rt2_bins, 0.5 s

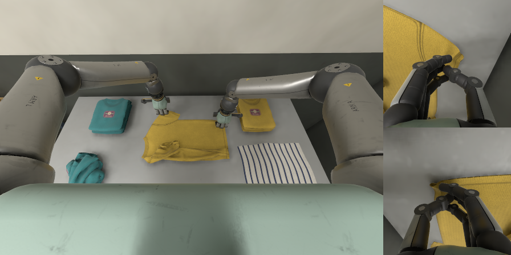R 562 -174 829, 13 -1 -99, -99 0 -13, 0, tips 0 5 139, 23 -6 141, 0 13 149, -23 -6 141. L 625 170 870, 13 0 -99, 99 0 13, 0, tips 0 1 141, 23 0 144, 0 -11 148, -23 0 144. Base. Head 0 60. Camera 123 0 1549, 49 0 -87, 0 -100 0

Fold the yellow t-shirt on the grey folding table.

0 131 128 133 128 150 128 235 128 109 136 128 140 132 128 141 133 128 140 132 135 128 124 128 150 128 230 128 139 131 128 120 129 128 120 129 128 120 129 128 128 128 128 128
